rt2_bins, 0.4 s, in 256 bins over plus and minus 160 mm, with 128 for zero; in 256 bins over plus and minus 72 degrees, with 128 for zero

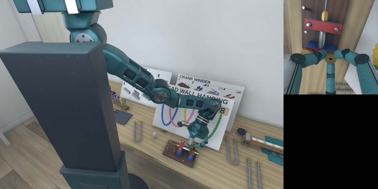R 88 -453 82, 0 1 -100, 72 -69 -1, 20, tips 0 -18 152, 15 9 152, -17 10 153. Base. Camera -426 -240 738, 83 10 -56, 10 -99 -3

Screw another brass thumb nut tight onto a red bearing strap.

0 129 128 127 127 128 171 215 128 120 131 138 133 132 118 134 133 128 128 128
